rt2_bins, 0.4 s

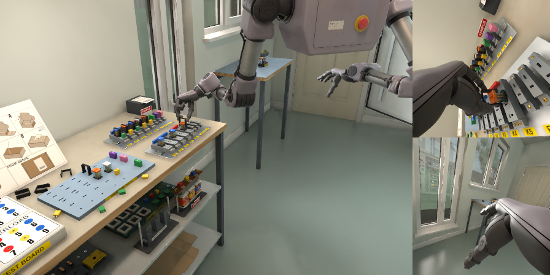R 316 -239 211, 45 38 -81, 89 -17 42, 96, tips 15 -12 123, 26 105 124, 5 106 125, -16 106 122, -40 102 103. L 427 444 95, -48 38 -79, -54 -84 -7, 22, tips 15 -15 126, 22 -62 126, 5 -43 115, -11 -40 66, -27 -38 59. Base. Camera -938 644 655, 88 -20 -44, -24 -97 -3

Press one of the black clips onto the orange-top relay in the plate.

0 128 128 128 128 128 128 0 128 128 128 128 128 128 128 128 128 128 128 128 128 128 128 128 128 119 128 128 128 235 128 128 128 128 128 128 128 128 128 128 128 128 128 128 128 128 128 128
